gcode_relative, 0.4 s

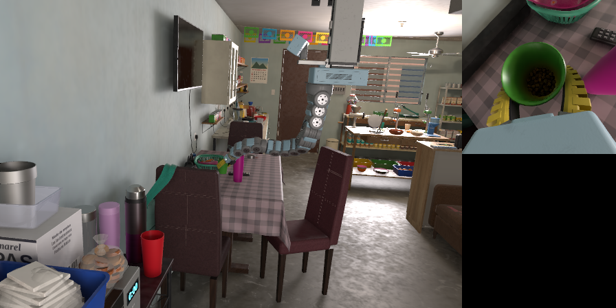R 710 -276 955, 54 -48 -70, -66 -75 0, 67. Base. Camera 378 2235 1629, 11 -97 -22, -99 -12 5

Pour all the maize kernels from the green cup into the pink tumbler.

G91 G1 X-63.6 Y17.9 Z51.4 A0.4 B0.5 C-5.8 S45.7
